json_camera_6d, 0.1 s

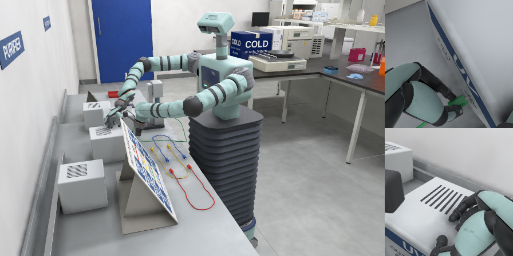R -380 2 1509, 25 96 -15, -88 17 -44, 15, tips 15 20 90, 14 59 91, 5 36 62. L -330 70 1567, -62 37 70, -23 -93 29, 1, tips 12 -30 104, 13 -49 106, 6 -38 53. Base. Camera 1582, 1 -92 -39
{"right": {"position": [-0.380, 0.002, 1.509], "rotation": [0.393, -0.239, -0.888, -0.884, 0.167, -0.437], "gripper": 0.015, "thumb": [0.015, 0.020, 0.090], "index": [0.014, 0.059, 0.091], "middle": [0.005, 0.036, 0.062]}, "left": {"position": [-0.330, 0.070, 1.567], "rotation": [-0.752, -0.014, -0.659, -0.233, -0.929, 0.286], "gripper": 0.001, "thumb": [0.012, -0.030, 0.104], "index": [0.013, -0.049, 0.106], "middle": [0.006, -0.038, 0.053]}, "base": [0.000, 0.000, 0.000]}

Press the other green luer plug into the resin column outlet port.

{"right": {"position": [-0.380, 0.008, 1.512], "rotation": [0.392, -0.238, -0.889, -0.884, 0.172, -0.435], "gripper": 0.019, "thumb": [0.010, 0.016, 0.091], "index": [0.013, 0.060, 0.093], "middle": [0.005, 0.037, 0.062]}, "left": {"position": [-0.339, 0.069, 1.565], "rotation": [-0.751, -0.017, -0.660, -0.231, -0.930, 0.287], "gripper": 0.000, "thumb": [0.018, -0.059, 0.089], "index": [0.020, -0.017, 0.088], "middle": [0.005, -0.038, 0.053]}, "base": [0.000, 0.000, 0.001]}
